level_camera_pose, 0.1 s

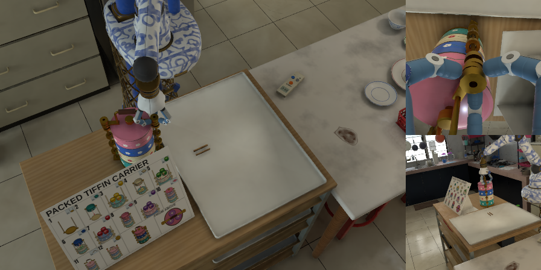R -168 1184 836, 1 100 0, 1 0 -100, 28, tips 0 -22 131, 21 8 131, -17 12 131. Base. Camera 1419, -1 84 55, 100 1 0
R458796459501600500501500400028t500500500i500500500m500500500 B500500500

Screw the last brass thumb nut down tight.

R458796459501600500512500401030i500501501m499500500
